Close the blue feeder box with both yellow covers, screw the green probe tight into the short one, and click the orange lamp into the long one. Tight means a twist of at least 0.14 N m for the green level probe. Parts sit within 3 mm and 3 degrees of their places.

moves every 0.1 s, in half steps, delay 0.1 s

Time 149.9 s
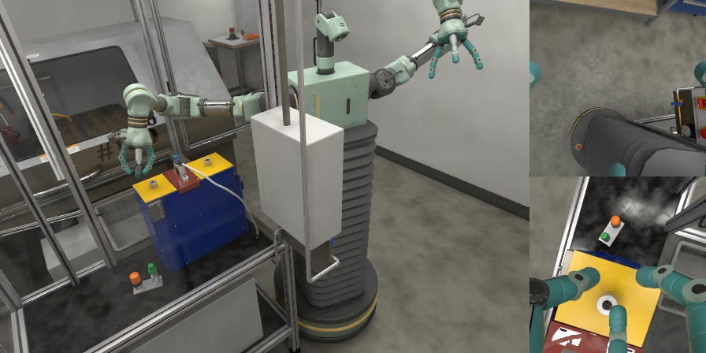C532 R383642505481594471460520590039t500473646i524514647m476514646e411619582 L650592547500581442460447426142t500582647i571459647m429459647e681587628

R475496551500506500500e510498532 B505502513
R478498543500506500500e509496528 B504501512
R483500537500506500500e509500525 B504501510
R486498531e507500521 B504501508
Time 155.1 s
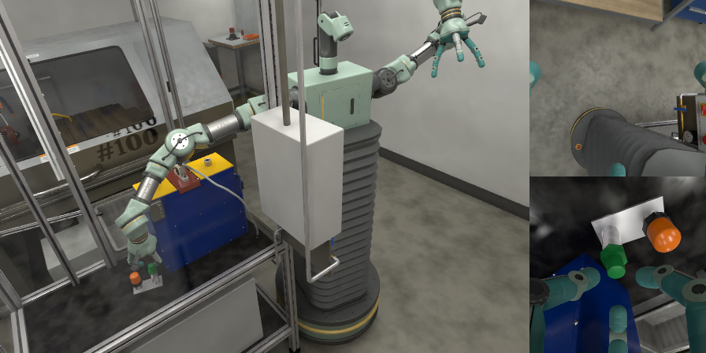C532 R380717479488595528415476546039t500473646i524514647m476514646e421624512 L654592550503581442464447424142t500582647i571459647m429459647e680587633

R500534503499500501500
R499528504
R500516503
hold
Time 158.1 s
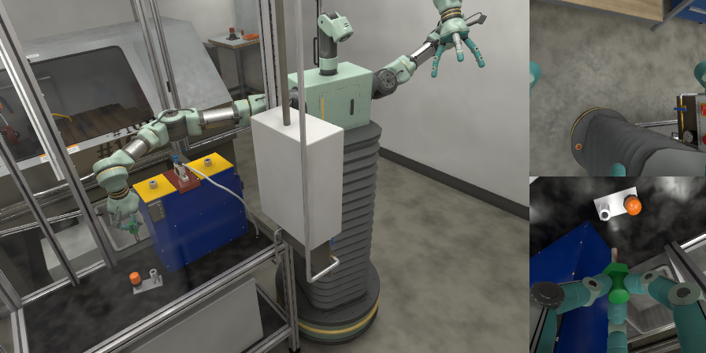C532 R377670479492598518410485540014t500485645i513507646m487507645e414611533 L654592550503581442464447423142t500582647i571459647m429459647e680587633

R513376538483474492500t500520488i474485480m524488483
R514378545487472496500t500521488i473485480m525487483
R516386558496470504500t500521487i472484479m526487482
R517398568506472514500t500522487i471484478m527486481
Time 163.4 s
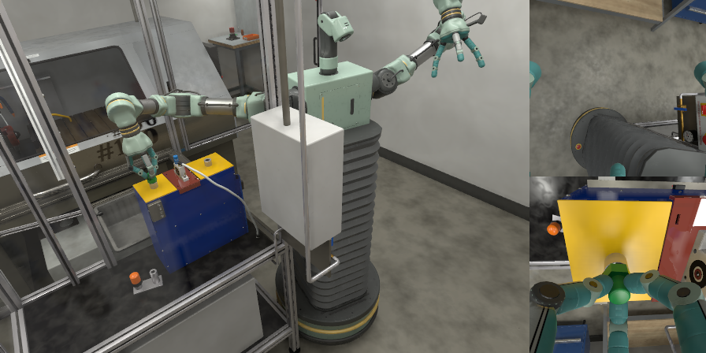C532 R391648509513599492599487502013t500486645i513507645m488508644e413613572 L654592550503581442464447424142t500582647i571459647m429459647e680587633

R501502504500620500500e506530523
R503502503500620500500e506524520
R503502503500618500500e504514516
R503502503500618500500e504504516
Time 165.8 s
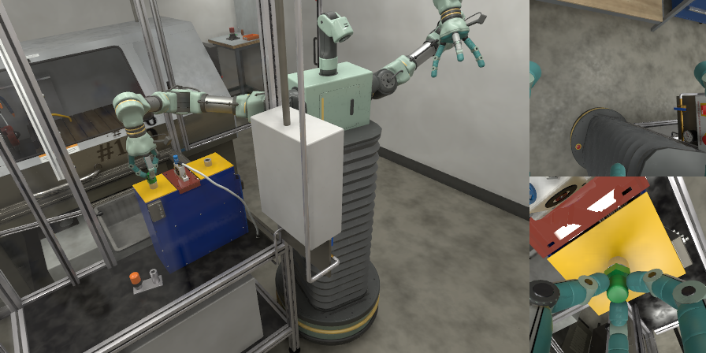C532 R391647509500600501472501404020t500482645i516509645m486509645e414606572 L654592550503581442464447424142t500582647i571459647m429459647e680587633

R501498501500376500500t500499501i502501501m498501501e506474508
R501498501499376499500t500498502m497501501
R501498501499376499500i502501501
R500498503500376500500t500498501i501501501m498501501
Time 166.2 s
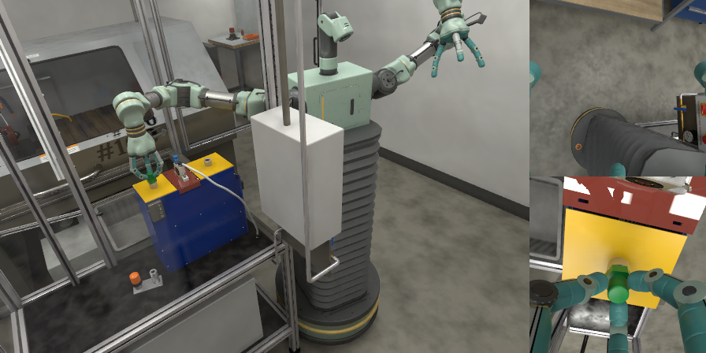C532 R391647509500600501540501408022t500481645i517509646m484510646e415602573 L654592550503581442464447424142t500582647i571459647m429459647e680587633

R501498501500376500500e507474504
R501496501500376500500i501501500m498500500
R501498501500376500500t500499500m499500500e503488500
R499498501500376500500m499500500
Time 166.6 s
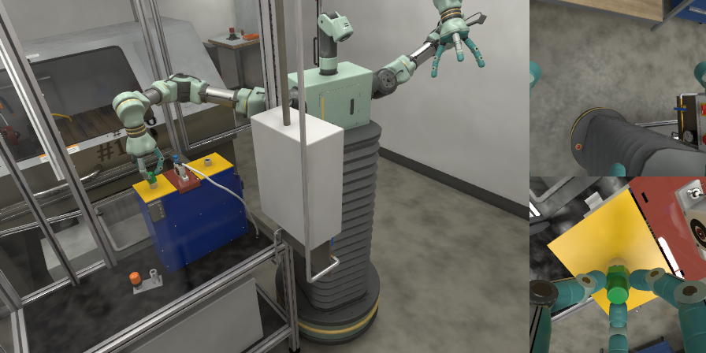C532 R391647509500600501593500463026t500479646i518510647m482511646e416597574 L654592550503581442464447424142t500582647i571459647m429459647e680587633

R500498500500376500500
R501498501500376500500e506478500
R501496501500376500500
R501496501499376499500e506484503
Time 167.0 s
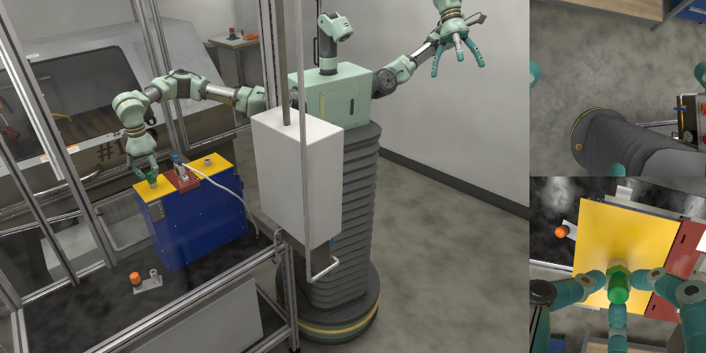C532 R391647509500600501587500549027t500478646i519511646m482511646e417592574 L654592550503581442464447424142t500582647i571459647m429459647e680587633

R500496503499376499500
R500498503500376500500
R500498503500376500500e504484499
R501498501500376500500
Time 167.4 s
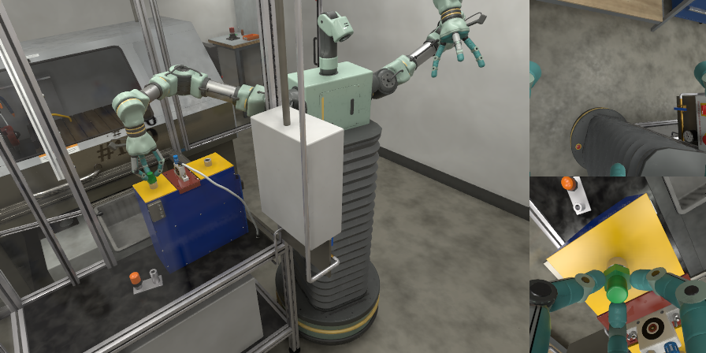C532 R391647510500600500536500593027t500478646i519511646m482511646e418589574 L654592550503581442464447424142t500582647i571459647m429459647e680587633

R501498501500376500500
R500498500500376500500e504486496
R501498501500376500500
R500498500499376499500
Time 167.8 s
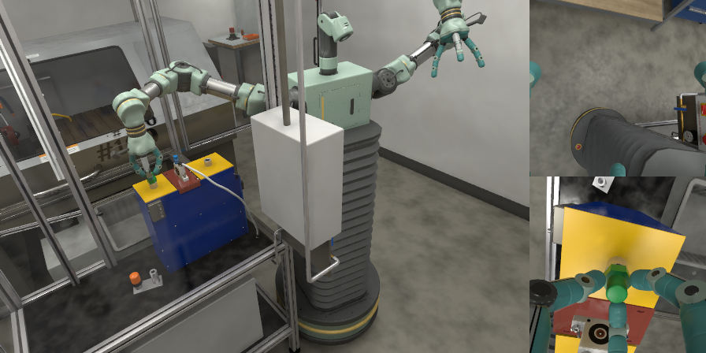C532 R391647509500600501450499587027t500478646i519511646m482511646e419586573 L654592550503581442464447424142t500582647i571459647m429459647e680587633

R500498503500376500500e504488499
R500498503500376500500
R501498501500376500500
R501496501501402499500e501494496
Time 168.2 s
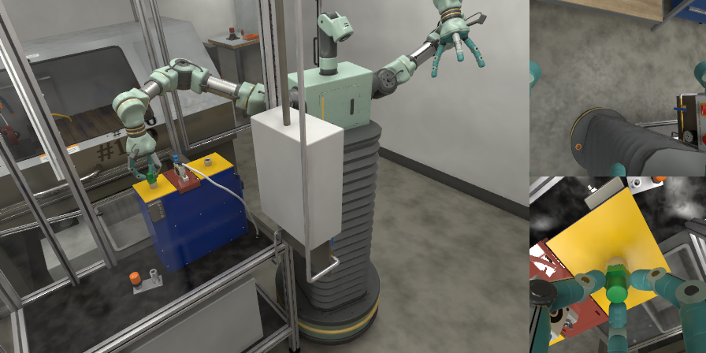C532 R391647510500600500407499535027t500478646i519511646m482511646e420584573 L654592550503581442464447424142t500582647i571459647m429459647e680587633

R501496501501446499500
R500498500
hold
hold
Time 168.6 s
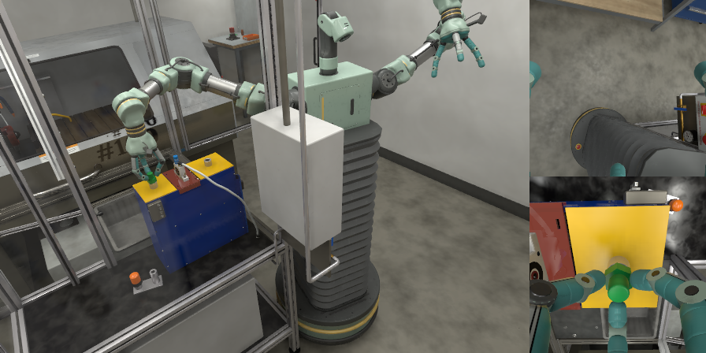C532 R391647509500600501400500493027t500478646i519511646m482511646e420583572 L654592550503581442464447424142t500582647i571459647m429459647e680587633

R501498501499500501500
hold
Rt500505500i496498500m503498500
hold
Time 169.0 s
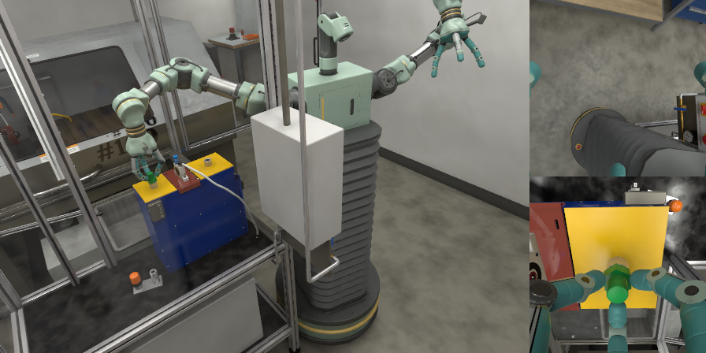C532 R391647509500600500400500493027t500479646i519511646m482511646e420583573 L654592550503581442464447424142t500582647i571459647m429459647e680587633

Ri496498500m504498500
Rt500505500i496498500m504498500
Ri496498500m504498500
Rt500501500i499499500m501500500
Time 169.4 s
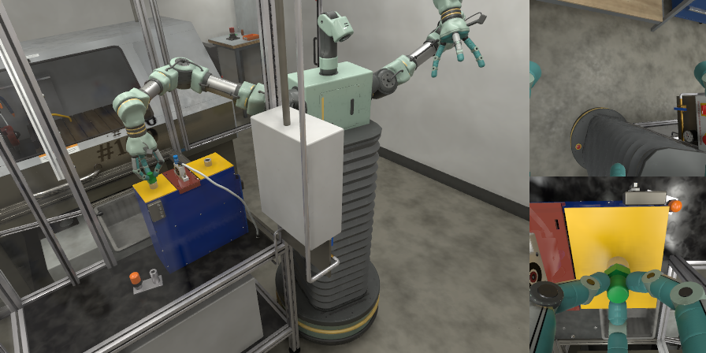C532 R391647509500600500400500493017t500484647i515509647m486508646e420583573 L654592550503581442464447424142t500582647i571459647m429459647e680587633

Rt500512493i485491490m515491491
Rt500521487i473484480m526485481
R499498501500504500500t500523485i471483477m528484478
R500498503500516500500t500523486m528484478
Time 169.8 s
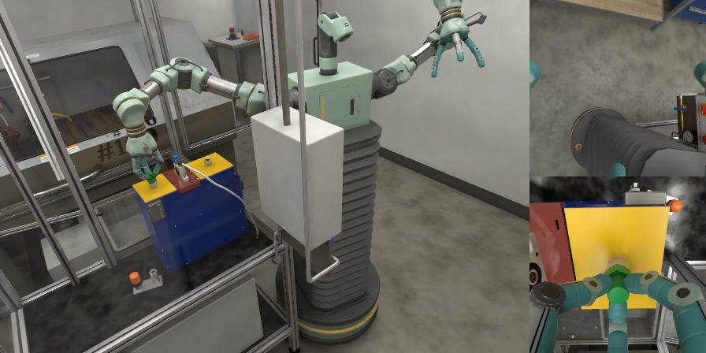C532 R391647509500600500400500493013t500486646i513508646m487508645e420583573 L654592550503581442464447424142t500582647i571459647m429459647e680587633

R500500503500538500500t500524484i470482475m529482476
R501500501500572500500t500525484i468482474m530481475
R500500503500600500500t500526483i467482473m530481474
R500500503500618500500i467481472m531480473e494514503
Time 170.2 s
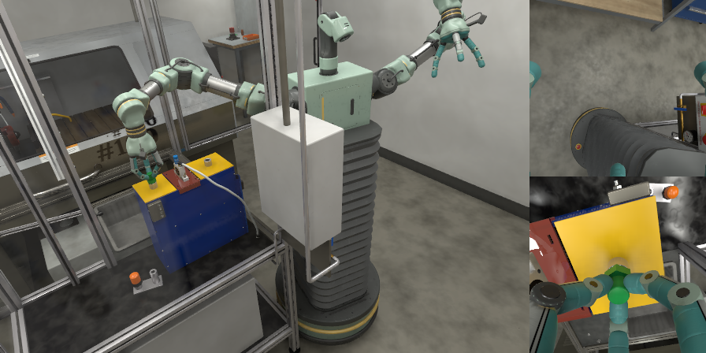C532 R391648509500600501405500532013t500486645i513508645m488508645e420584573 L654592550503581442464447424142t500582647i571459647m429459647e680587633

R500500503500624500500
R500500503500626500500
R500500503500624500500e496516504
R500498503500624500500
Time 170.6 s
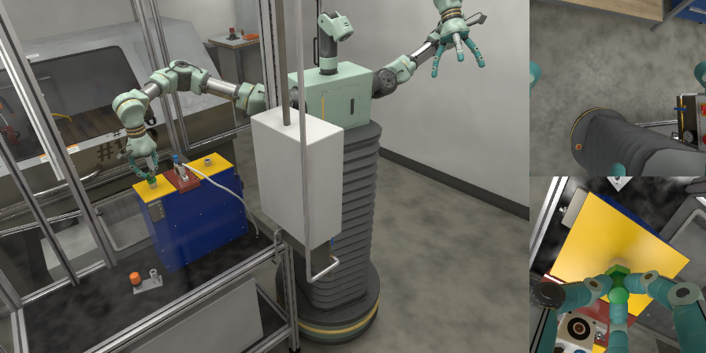C532 R391648509500600500455500589013t500486645i513507645m488508645e419586573 L654592550503581442464447424142t500582647i571459647m429459647e680587633

R500498503500624500500e494520503
R500498503501626501500
R500498503501626501500
R500498503500624500500e494522503
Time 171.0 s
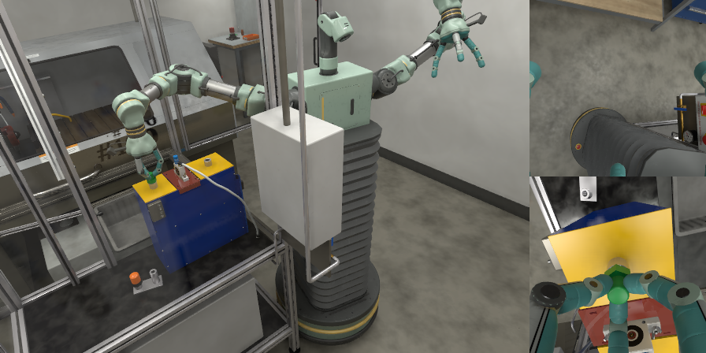C532 R391648509500600501532499595013t500486645i513507645m488508645e418589573 L654592550503581442464447424142t500582647i571459647m429459647e680587633

R500498503500624500500
R500498503499624501500
R500498503501624501500e493522499
R500498503500624500500
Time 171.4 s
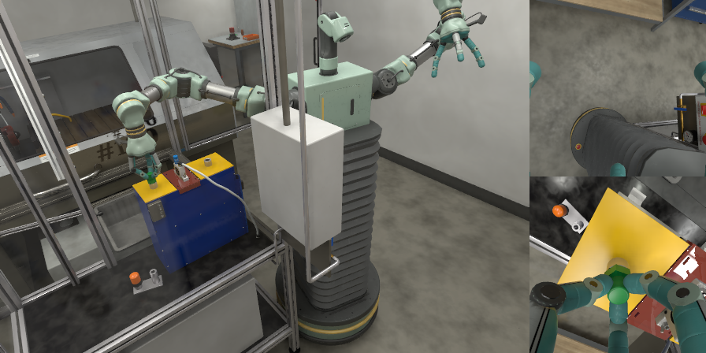C532 R391648509500600500590500544013t500486645i513507645m488508645e417593574 L654592550503581442464447424142t500582647i571459647m429459647e680587633

R500498503500626500500
R500498503500626500500e494524500
R500498503500624500500
R500498503500624500500e493532499
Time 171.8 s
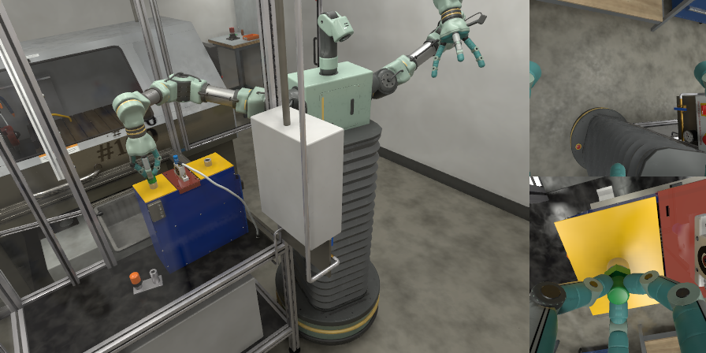C532 R391648509500600500594500467013t500486645i513507645m488508645e416598574 L654592550503581442464447424142t500582647i571459647m429459647e680587633

R501498501501624501500
R501498501501624501500
R501498501500624500500
R501498501500624500500i467482472m530479474e494530494
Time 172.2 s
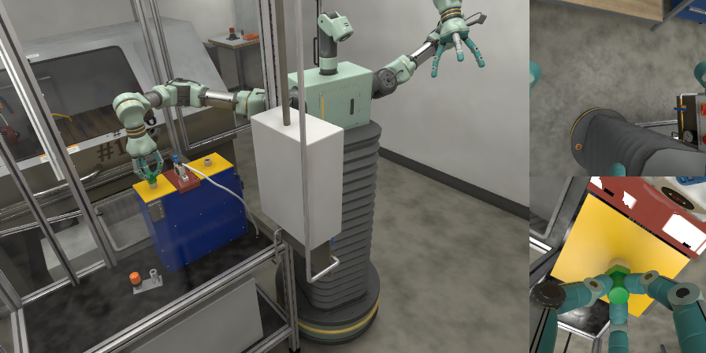C532 R391648509500600501543501410013t500486645i513507645m488508645e415603573 L654592550503581442464447424142t500582647i571459647m429459647e680587633

R501498501500626500500
R501498501500626500500
R500498503500624500500e494534492
R500498503500624500500
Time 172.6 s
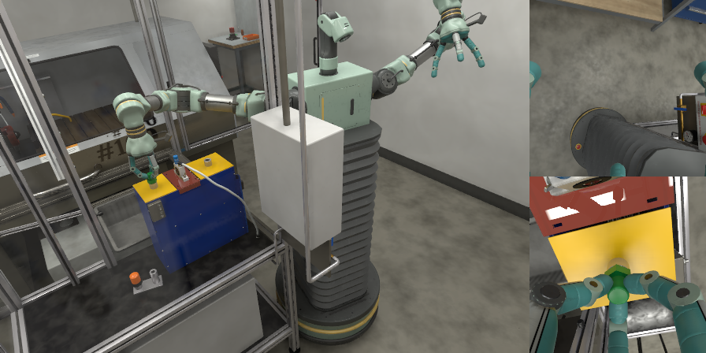C532 R391648509500600500475501403013t500486645i513508645m488508645e414607573 L654592550503581442464447424142t500582647i571459647m429459647e680587633

R499498501500614500500
R500498500501576501500t500524485i469483476m527481477
R500498503501536501500t500522486i471484478m526482479
R500498503t500518489i475487483m521484484
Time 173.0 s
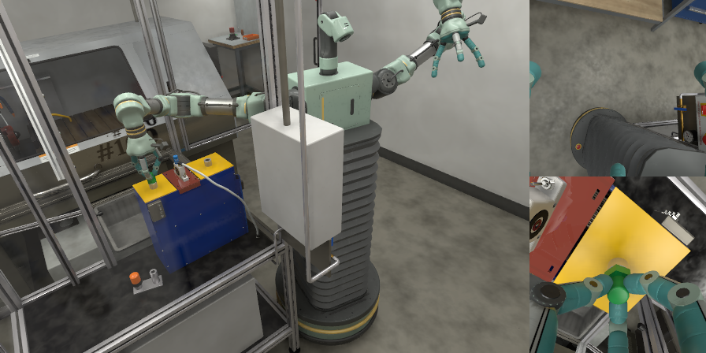C532 R391648509500600501424501435013t500486645i513508645m488508645e413612571 L654592550503581442464447424142t500582647i571459647m429459647e680587633

hold
Rt500519489m522484484
Rt500514493i481490489m516488490
R500496503t500504498i494497497m505497497
R500494503500490500500t500499500i501500500m499500500
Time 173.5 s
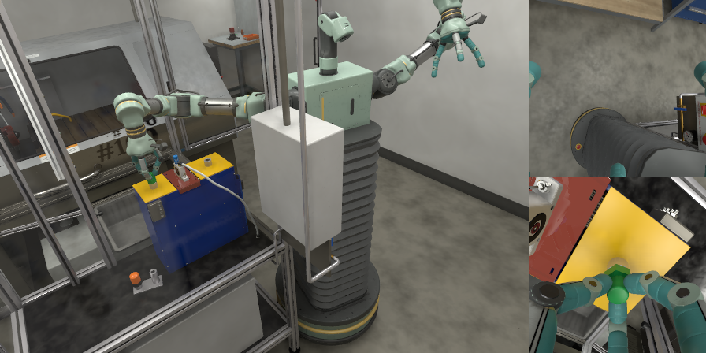C532 R391648509500600501423500437014t500485646i513508646m487507646e413612571 L654592550503581442464447424142t500582647i571459647m429459647e680587633

R500496503500452500500t500498500i502501500m498501500
R501496501499410499500t500497500i502502500m498501500
R501496501499384499500i502501500m498502500e503476506
R501496501500376500500
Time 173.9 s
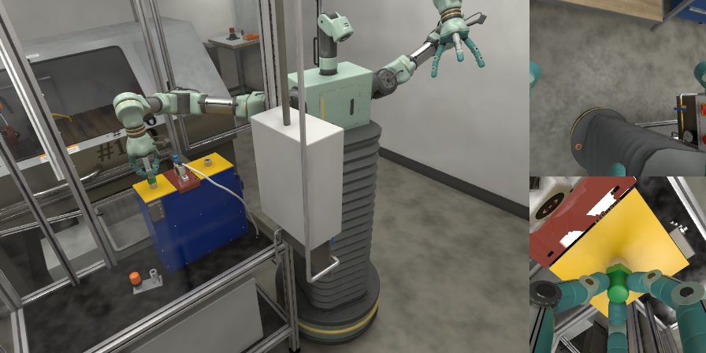C532 R391647509500600501450501413020t500482646i516509646m485508646e414610572 L654592550503581442464447424142t500582647i571459647m429459647e680587633

R501498501500374500500t500499500i502501500m498501500
R501498501500374500500t500498500m498501500
R501498501500374500500i502501500e506472506
R501498501500376500500t500498501m498501501
